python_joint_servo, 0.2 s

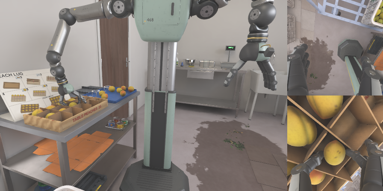R joints -11 86 -47 90 -42 9 -36, 180 -544 63, -17 22 -96, -55 79 28, 50, tips 0 -36 145, 23 78 145, 0 32 146, -23 78 145. L joints -44 131 17 120 -47 9 -125, 431 365 304, 0 0 -100, 0 -100 0, 126, tips 0 76 145, 23 -74 147, 0 -74 147, -23 -74 147. Torso joints 938. Base. Camera 1098 89 421, -95 -17 -27, -18 98 2
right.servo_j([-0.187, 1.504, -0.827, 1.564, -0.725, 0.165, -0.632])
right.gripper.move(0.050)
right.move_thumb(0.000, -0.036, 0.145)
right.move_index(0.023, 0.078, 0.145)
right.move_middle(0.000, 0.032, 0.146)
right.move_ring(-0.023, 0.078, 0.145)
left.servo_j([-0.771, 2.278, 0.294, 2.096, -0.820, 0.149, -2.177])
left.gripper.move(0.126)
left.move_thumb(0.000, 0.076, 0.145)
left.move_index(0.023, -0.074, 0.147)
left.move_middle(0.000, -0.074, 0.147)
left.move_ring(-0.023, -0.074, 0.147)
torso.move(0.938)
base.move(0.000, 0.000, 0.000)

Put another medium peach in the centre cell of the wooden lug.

right.servo_j([-0.187, 1.503, -0.827, 1.561, -0.727, 0.167, -0.633])
right.gripper.move(0.051)
right.move_thumb(0.000, -0.035, 0.144)
right.move_middle(0.000, 0.033, 0.146)
right.move_ring(-0.023, 0.077, 0.146)
